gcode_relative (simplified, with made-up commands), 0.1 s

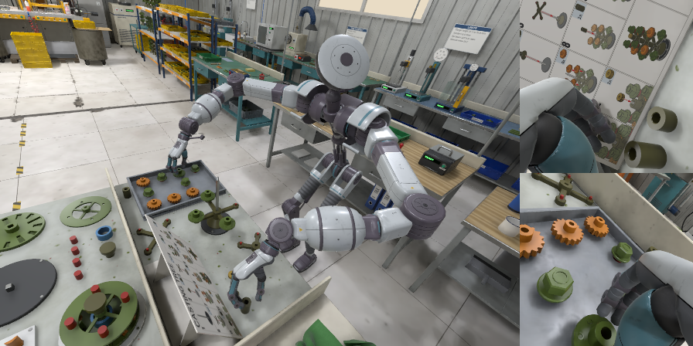R 769 -430 817, 0 1 -100, 91 42 1, 40, tips 21 28 153, 34 88 155, 9 89 155. L 845 419 850, 13 47 -87, -96 27 0, 42, tips 21 -27 153, 34 -89 155, 9 -89 154. Base. Camera 1133 718 1643, -53 -63 -57, -81 57 12

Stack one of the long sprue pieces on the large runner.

T1 G91 G1 X-1.0 Y-0.4 Z-0.9
